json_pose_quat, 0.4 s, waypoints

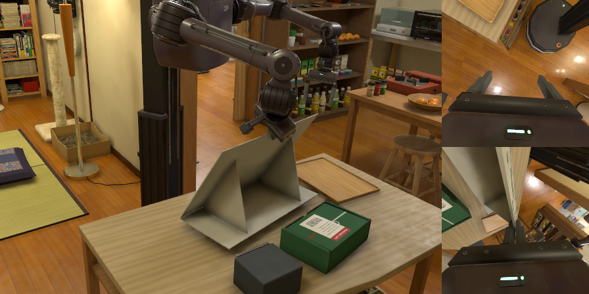R 473 -312 1043, -24 67 -71, -82 25 51, 3. L 404 396 940, -2 -26 -97, -100 6 0, 100. Base. Camera 856 -1397 1494, -41 82 -40, 89 46 3
{"right": {"position": [0.473, -0.312, 1.043], "rotation": [0.079, -0.486, 0.785, 0.376], "gripper": 0.003}, "left": {"position": [0.404, 0.396, 0.940], "rotation": [0.097, 0.679, -0.722, 0.090], "gripper": 0.100}, "base": [0.000, 0.000, 0.000]}

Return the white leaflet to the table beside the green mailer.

{"right": {"position": [0.472, -0.313, 1.043], "rotation": [0.078, -0.485, 0.785, 0.378], "gripper": 0.000}, "left": {"position": [0.404, 0.395, 0.940], "rotation": [0.096, 0.679, -0.722, 0.090]}, "base": [0.000, 0.000, 0.016]}
